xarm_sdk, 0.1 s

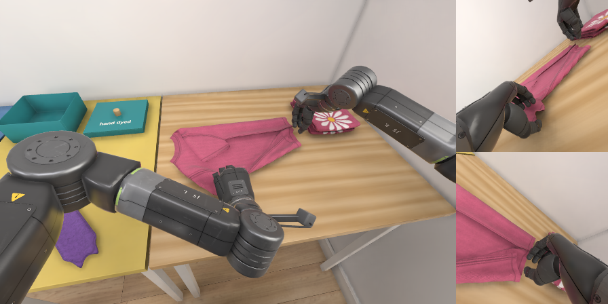R 610 -345 67, 0 0 -100, 100 0 0, 14, tips 15 32 124, 21 61 125, 4 61 125, -12 62 122, -28 64 109. L 431 -100 36, 40 0 -92, -92 1 -40, 36, tips 15 -21 124, 21 -72 125, 4 -73 125, -12 -73 121, -27 -75 109. Base. Camera 165 -19 476, 66 -14 -73, -18 -98 3
right.set_servo_cartesian([610.1, -344.8, 67.4, 179.8, -0.2, 89.7])
right.set_gripper_position(125)
right.move_thumb(15.1, 32.1, 124.4)
right.move_index(21.1, 61.0, 125.0)
right.move_middle(3.9, 61.4, 125.4)
right.move_ring(-12.3, 62.3, 121.9)
right.move_little(-27.9, 64.1, 109.3)
left.set_servo_cartesian([431.1, -99.9, 36.2, -156.5, -0.1, -90.4])
left.set_gripper_position(322)
left.move_thumb(14.9, -21.1, 124.3)
left.move_index(21.1, -72.3, 125.0)
left.move_middle(3.9, -72.7, 125.2)
left.move_ring(-12.4, -72.8, 121.5)
left.move_little(-27.4, -75.3, 109.1)
base.move(0.0, 0.0, 0.0)

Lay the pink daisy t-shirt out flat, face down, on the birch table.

right.set_servo_cartesian([610.1, -344.9, 68.3, 179.7, -0.2, 89.7])
right.set_gripper_position(122)
right.move_thumb(15.2, 31.9, 123.7)
right.move_index(21.2, 61.2, 125.1)
right.move_middle(3.9, 60.9, 125.1)
right.move_ring(-12.4, 61.9, 121.9)
right.move_little(-27.1, 64.6, 109.2)
left.set_servo_cartesian([431.7, -103.8, 28.1, -155.5, -0.2, -90.4])
left.set_gripper_position(323)
left.move_thumb(15.2, -20.6, 123.9)
left.move_index(21.2, -71.9, 125.2)
left.move_middle(4.0, -72.8, 125.2)
left.move_ring(-12.5, -72.7, 121.5)
left.move_little(-27.0, -75.4, 109.1)
base.move(0.0, -0.1, 0.0)
